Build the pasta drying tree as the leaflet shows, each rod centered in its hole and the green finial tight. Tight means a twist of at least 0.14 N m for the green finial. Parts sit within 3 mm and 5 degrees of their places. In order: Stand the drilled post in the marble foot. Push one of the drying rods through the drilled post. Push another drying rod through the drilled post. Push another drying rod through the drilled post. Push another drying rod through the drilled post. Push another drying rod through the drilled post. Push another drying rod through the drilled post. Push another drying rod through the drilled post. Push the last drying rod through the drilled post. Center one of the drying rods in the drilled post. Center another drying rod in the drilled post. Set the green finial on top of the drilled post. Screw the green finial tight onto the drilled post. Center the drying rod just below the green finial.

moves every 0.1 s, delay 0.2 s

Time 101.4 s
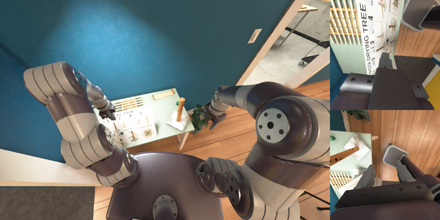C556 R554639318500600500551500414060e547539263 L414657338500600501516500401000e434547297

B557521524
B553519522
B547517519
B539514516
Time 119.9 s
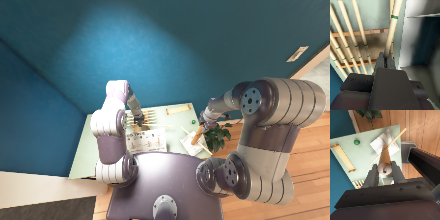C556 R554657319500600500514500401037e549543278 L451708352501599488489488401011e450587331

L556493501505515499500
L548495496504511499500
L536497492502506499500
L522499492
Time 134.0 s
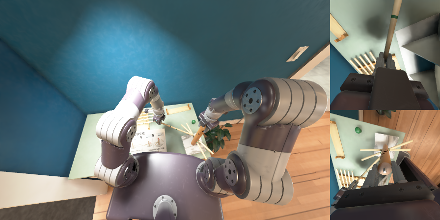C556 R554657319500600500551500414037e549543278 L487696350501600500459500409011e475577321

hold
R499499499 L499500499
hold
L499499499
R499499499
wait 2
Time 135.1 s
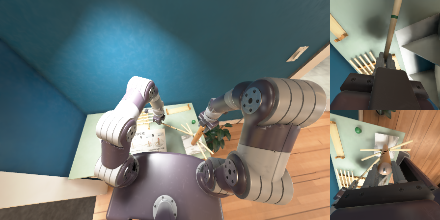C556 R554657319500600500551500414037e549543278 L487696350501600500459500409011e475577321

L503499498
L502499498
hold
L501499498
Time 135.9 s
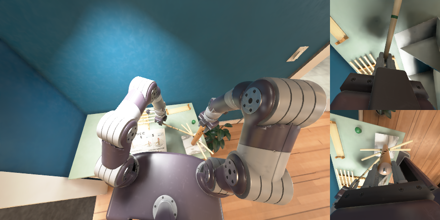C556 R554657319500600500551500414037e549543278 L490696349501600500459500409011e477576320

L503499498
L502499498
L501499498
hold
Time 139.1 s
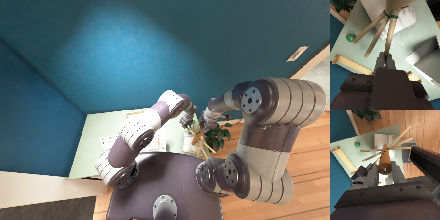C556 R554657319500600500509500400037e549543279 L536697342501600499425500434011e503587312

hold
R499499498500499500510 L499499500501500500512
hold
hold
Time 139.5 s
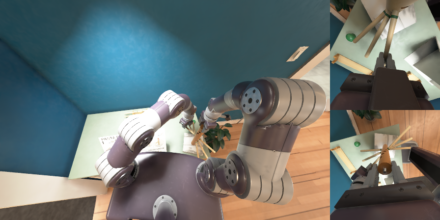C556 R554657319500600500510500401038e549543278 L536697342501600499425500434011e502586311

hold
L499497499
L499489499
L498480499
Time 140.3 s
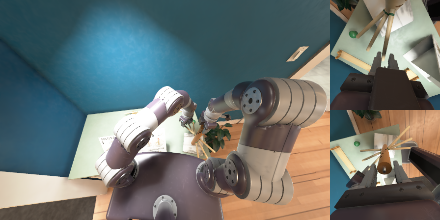C556 R554657318500600500511500401047e548543278 L534689342501600500426501433023e500580310

R499499500500476500500 L445498508500488501500
R499498499500473499500 L444506508500487500500
R499498499500475499500 L444510508500486501500
R499499499500481500500 L444512507500485501500
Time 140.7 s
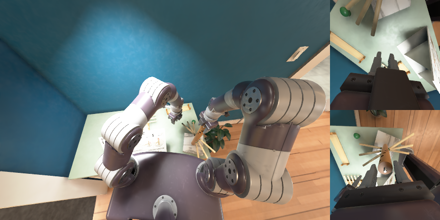C556 R554657319500600500540500408047e549543279 L512684347501600500437501422023e489571312

R500500499500490500500 L444513507500483501500
L444512507500483501500
L443512507500483501500
R499499499501500500500 L444512507500483501500
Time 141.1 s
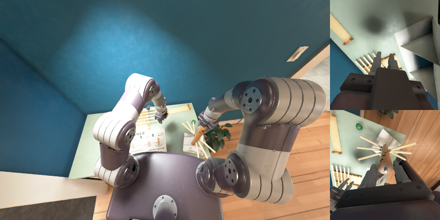C556 R554657319500600500560500420047e549543279 L488689350501600500457500409023e476571318

L445513506500483501500
L445512507501484501500
R500499499 L445512507501484501500
L445513506500485501500
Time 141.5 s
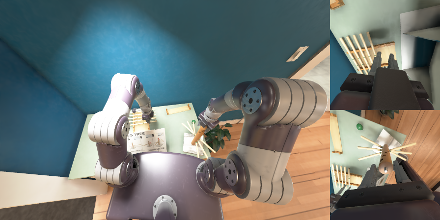C556 R554657319500600500560500420047e549543278 L463695354501600500482500402023e461574323

L444515506500486501500
L446515507500487502500
L446517507500488502500
L447520506501490501500
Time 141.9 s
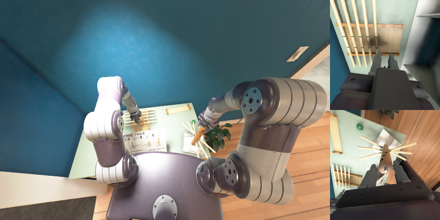C556 R554657319500600501560500420047e549543278 L439701358501600500504500400023e445580327

L451524505501494501500
L458528504500497501500
L474527503
L489524501
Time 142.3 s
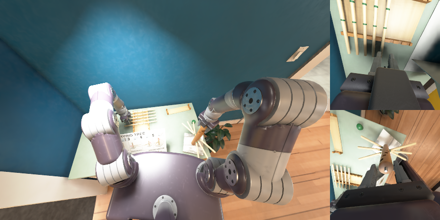C556 R554657319500600501560500420047e549543278 L418711361501600499516499401023e429591329

L497515500
L500506499
hold
hold
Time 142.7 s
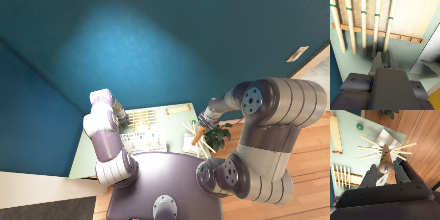C556 R554657319500600500560500420047e549543278 L412720361500600499517499401023e425601330

hold
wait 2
R502500499 L501499499
hold
hold
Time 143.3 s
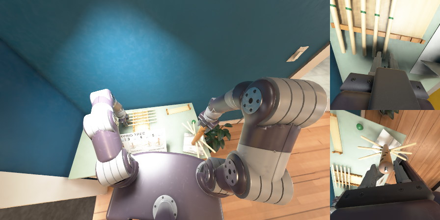C556 R554657319500600500560500420047e549543278 L413720361500600500517500401023e425601330

hold
R502500498 L501511500501499500500
R503500498 L501523500
L500526500
L500522499
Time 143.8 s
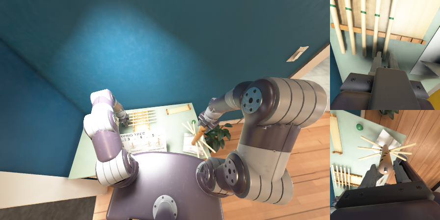C556 R555657319500600500560500420047e550543278 L413722362500600500517500401023e425603330

R501499499 L500513499
L500504499
L501500499
hold
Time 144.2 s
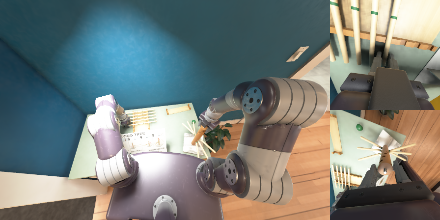C556 R555657319500600500560500420047e550543278 L413731361500600500517500402023e424612331

hold
hold
R500500499500500500460 L500499499500500500477
R500500499500500500460
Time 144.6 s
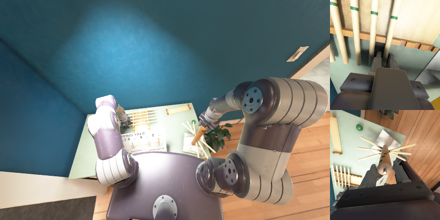C556 R555657319500600500560500420047e550543278 L413732362500600500517500402023e424613331

R501499499500500500463
hold
L500493499
L501482499
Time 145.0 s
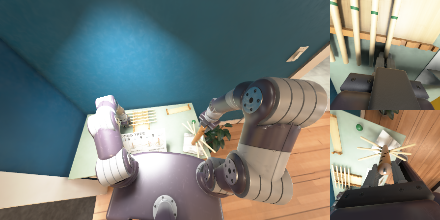C556 R555657319500600500560500420037e550543278 L413732362500600500517500402011e424613331

L507471499
L519464498499502500500
L532461497499505500500
L544462496499510500500
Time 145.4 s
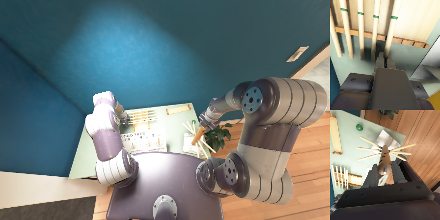C556 R555657319500600500560500420037e550543278 L414725361500600501517501402011e425606330

L551466495500515499500
L555470494499517499500
L556473494499518499500
L557475493499519499500
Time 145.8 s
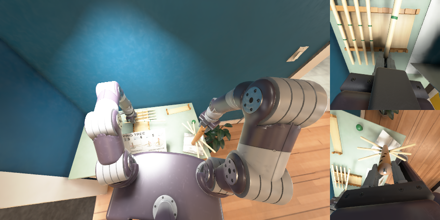C556 R555657319500600500560500420037e550543278 L434707360499600501499501400011e438589329

L557476492499519499500
L558476492500518498500
L557479491500514498500
L557482488499509499500
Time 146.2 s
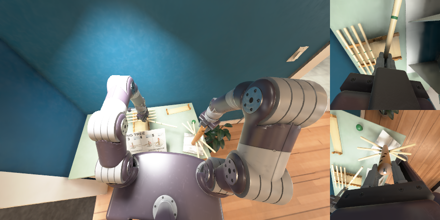C556 R555657319500600500560500420037e550543278 L456698357499600500475500403011e455578326

L549487487499505499500
L537493488
L524497491
L513499494
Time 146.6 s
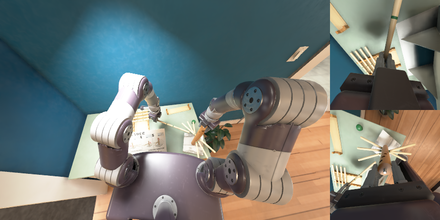C556 R555657319500600500560501420037e549543278 L481690352500600500460500408011e469572320

L505499497
hold
L500499499
hold
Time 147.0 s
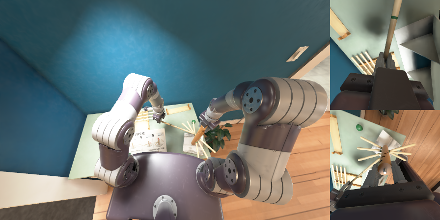C556 R555657319500600500560500420037e549543278 L487689350501600500460500408011e474571318

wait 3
R499499498 L499500499
hold
R499499499
R499499499
hold
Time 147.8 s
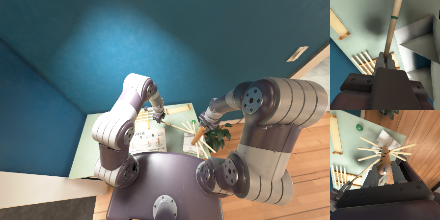C556 R555657319500600501560501420037e549543278 L487689350501600500460500408011e474571318

L500499499
L503499497
L506499495
L506500495
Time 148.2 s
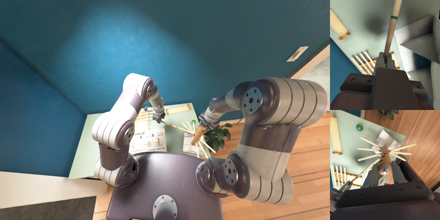C556 R555657319500600501560500420037e549543278 L487689350501600500460500408011e474571318

L505500496
L503499498
L502499499
L501499498
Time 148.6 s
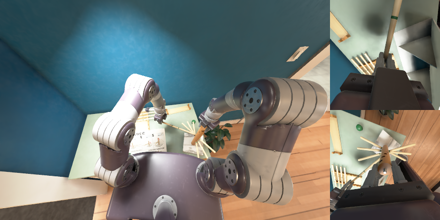C556 R555657319500600501560500420037e549543278 L489690348500600500460500408011e475571317

L501499498
L501499498
L502499498
L503499498
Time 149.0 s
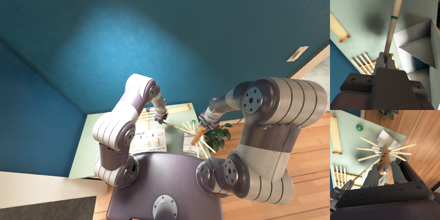C556 R555657319500600500560500420037e549543278 L490690348501600500460500408011e476571317

L504499498
L503499498
L502499498
hold
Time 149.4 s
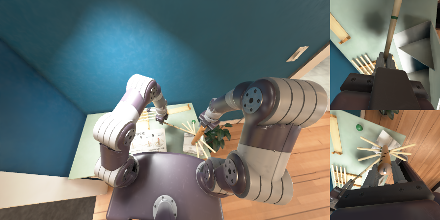C556 R555657319500600500560500420037e549543278 L492690347500600500460500408011e477571317

hold
hold
L508499495500501500500
L519499491
L528499487
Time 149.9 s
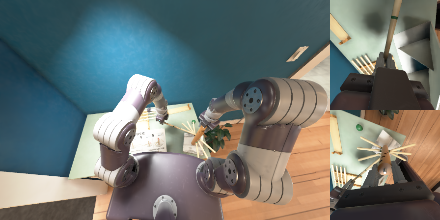C556 R555657319500600500560500420037e549543278 L492689347501600500460500408011e477571317

L534499484
L538499482
L540499482
L540499482
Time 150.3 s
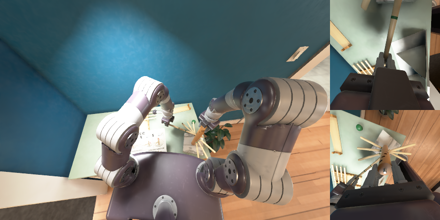C556 R555657319500600500560500420037e549543278 L502689343500600500460500408011e485572313

L539499482
L533500484
L525500488500501499500
R499499499500503500500 L515499495500503500500
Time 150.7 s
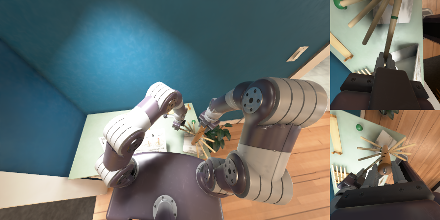C556 R555657319500600500560500420037e549543278 L522689334500600500460500408011e495574307

R499499499500505500500 L506499502500506500500
R499499499500507500500 L503500505500507499500
R498499499500509500500 L502499506500508500500
R498499499500511500500 L504499508501510500500
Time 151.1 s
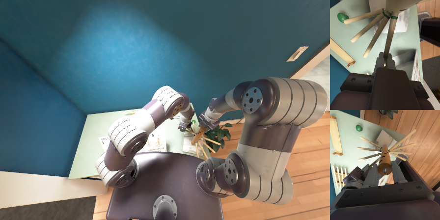C556 R555657319500600500558500419037e549543279 L529689332500600500457500410011e499575306

R499499498500512500500 L506499511501513499500
R499499498500514500500 L508499512501515500500
R499499498500515501500 L510499513501516500500
R498499498500515501500 L511499513501516499500
